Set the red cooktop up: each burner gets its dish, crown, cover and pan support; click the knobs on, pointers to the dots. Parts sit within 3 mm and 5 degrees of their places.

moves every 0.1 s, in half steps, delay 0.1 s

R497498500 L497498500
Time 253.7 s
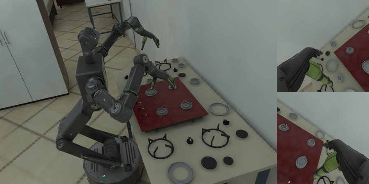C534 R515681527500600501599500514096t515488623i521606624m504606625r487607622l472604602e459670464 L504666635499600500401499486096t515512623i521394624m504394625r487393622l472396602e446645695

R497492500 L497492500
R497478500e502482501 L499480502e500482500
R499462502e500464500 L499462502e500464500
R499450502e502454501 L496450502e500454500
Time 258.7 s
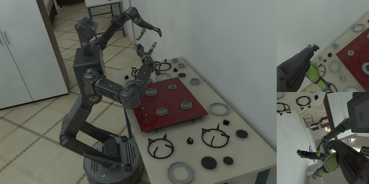C534 R505647599552468579422520559096t515488623i521606624m504606625r487607622l472604602e473656475 L504650635499600500401499486096t515536606i521371607m504370608r487369604l470377586e446630695

R536550543486526603500
R520560537482526598500
R505568531478526593500
R488574523476526589500e524476539
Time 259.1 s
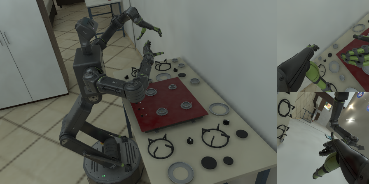C534 R513662607570526566440472575096t515488623i521606624m504606625r487607622l472604602e479651484 L504650636499600500401499486096t515536606i521371607m504370608r487369604l470377586e446630695

R477576515473524582500e522484535
R467574506471524575500e519480536
R460568498468524568500
R451562492469522561500
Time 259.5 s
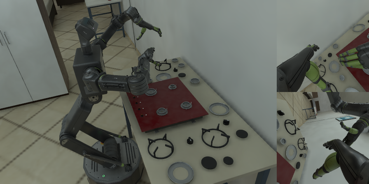C534 R507680609549575544476464590096t515488623i521606624m504606625r487607622l472604602e484647491 L504650636499600500401499486096t515536606i521371607m504370608r487369604l470377585e446630695

R450554487469520554500
R453544483472520546500
R456536483472518539500
R458528483474514533500
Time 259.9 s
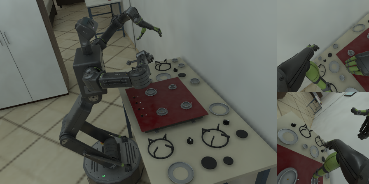C534 R495693605520596519502481598096t515488623i521606624m504606625r487607622l472604602e486643497 L503650636499600500401499486096t515536606i521371607m504370608r487369604l470376585e446630695

R466522483479512526500
R472516485483510520500
R477510488487508515500
R483504493491504509500
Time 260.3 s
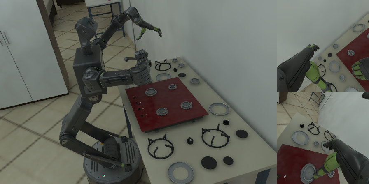C534 R488697601503600503512497599096t515488623i521606624m504606625r487607622l472604602e487642500 L503650636499600500401499486096t515536606i521371607m504370608r487369604l470376585e446630695

hold
hold
R500498497500500500500
hold
hold
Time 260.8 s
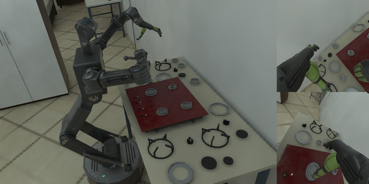C534 R487698600500600500514500599096t515488623i521606624m504606625r487607622l472604602e487641500 L503650636499600500401499486096t515536606i521371607m504370608r487369604l470376585e446630695

Rt500496499i500505498m500502499r500501500
Rt499488494i500514493m500509495r500506497l500502499
Rt499482489i500520487m500516490r500510494l499508495
Rt502481485i500519486m500516488r500518487l498516487
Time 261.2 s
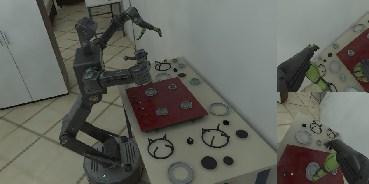C534 R487698600500600500514500599096t514477618i521618619m504615620r487612619l472607601e487641500 L503650636499600500401499486096t515536606i521371607m504370608r487369604l470376585e446630695

Rt502487489i500513488m500516488r500518486l498517484
Rt500493493i500506493
Rr500506495l499506493
Rl499504495
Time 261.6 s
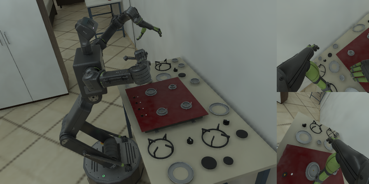C534 R487698600500600500514500599096t515464606i521630607m504630609r487630605l470622587e487641500 L503650636499600500401499486096t515536606i521371607m504370608r487369604l470376585e446630695

Rm500500499r500501499 B499500502
B495503512
B488506528
B484509538
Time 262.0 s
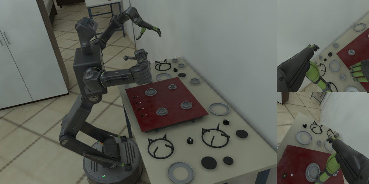C534 R484698604500600500510500600096t515464606i521630607m504630608r487631604l470623585e487641504 L500651640498600500402499482096t515536606i521371607m504370608r487369604l470376585e439630698

B485508535
B492505519
hold
hold
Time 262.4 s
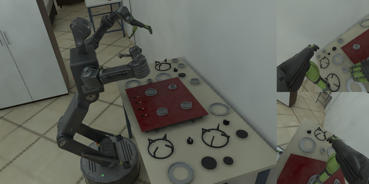C534 R476697613501600499503501600096t515464606i521630607m504630608r487631604l470623585e488641512 L489650650500600500403500476096t515536606i521371607m504370608r487369604l469376585e427630702

hold
hold
hold
hold
